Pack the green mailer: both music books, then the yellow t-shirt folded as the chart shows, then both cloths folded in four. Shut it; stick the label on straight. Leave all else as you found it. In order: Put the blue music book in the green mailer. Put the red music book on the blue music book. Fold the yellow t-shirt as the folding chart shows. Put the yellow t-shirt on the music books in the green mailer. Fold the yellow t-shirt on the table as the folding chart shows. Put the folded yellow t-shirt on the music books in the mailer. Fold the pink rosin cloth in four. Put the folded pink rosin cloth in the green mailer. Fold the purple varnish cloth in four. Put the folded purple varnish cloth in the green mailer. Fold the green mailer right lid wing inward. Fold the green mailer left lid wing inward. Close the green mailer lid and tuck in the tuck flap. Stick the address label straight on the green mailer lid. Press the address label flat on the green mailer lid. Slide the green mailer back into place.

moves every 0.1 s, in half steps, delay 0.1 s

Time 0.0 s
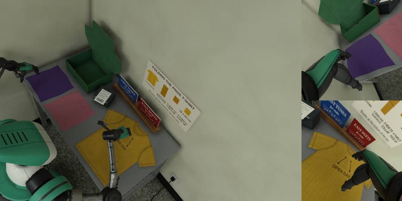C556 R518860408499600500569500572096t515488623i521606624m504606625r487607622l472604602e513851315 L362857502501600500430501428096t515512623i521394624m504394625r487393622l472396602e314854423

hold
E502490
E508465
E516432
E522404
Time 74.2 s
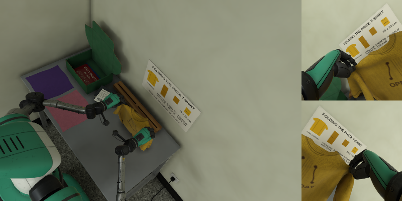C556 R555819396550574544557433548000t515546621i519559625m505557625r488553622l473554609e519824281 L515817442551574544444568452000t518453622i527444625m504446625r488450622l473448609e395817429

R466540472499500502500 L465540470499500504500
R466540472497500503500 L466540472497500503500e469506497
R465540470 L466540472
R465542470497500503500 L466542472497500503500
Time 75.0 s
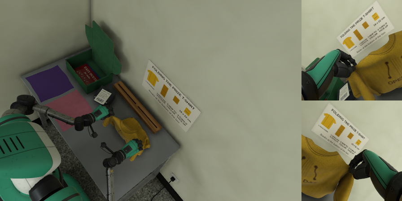C556 R541835384548577542559437550000t515546621i519559625m505557625r488553622l473554609e512829267 L500834430548577542442564450000t518453622i527444625m504446625r488450622l473448609e382821426

R469536474 L469536474496500505500
R469536474495500503500 L471538473496500505500
R468538473495500506500 L469536474496500505500e480500496
R468540473495500506500 L468538473495500506500e480498496
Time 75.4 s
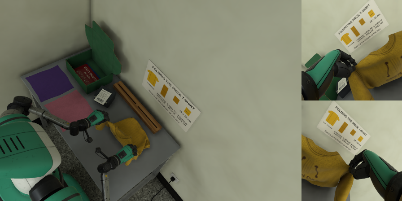C556 R534843378545580539561440552000t515546621i519559625m505557625r488553622l473554609e509830262 L494842424546580540440561448000t518453622i527444625m504446625r488450622l473448609e377822425

R468540473495500506500 L468538473494500508500e481500495
R469538474494500508500 L468538473494500508500
R469538474492500509500 L469538474494500508500
R472532477494500508500 L472534477494500508500
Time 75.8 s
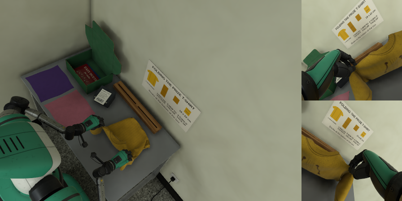C556 R527852372540584536564446555000t515546621i519559625m505557625r488553622l473554609e506830257 L487851418541584535437554445000t518453622i527444625m504446625r488450622l473448609e373822423

R475528479495500506500 L475528479494500508500
R482522485495500506500 L482522485496500507500
R486516488 L486516488
L492508494499500502500
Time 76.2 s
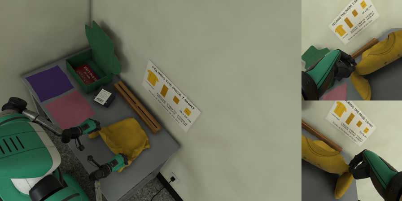C556 R523856369537587533566450556000t515546621i519559625m505557625r488553622l473554609e505830254 L483855415538586534435551444000t518453622i527444625m504446625r488450622l473448609e371823422

R498502499497500500500
R500500500
R500500500500500500500
hold
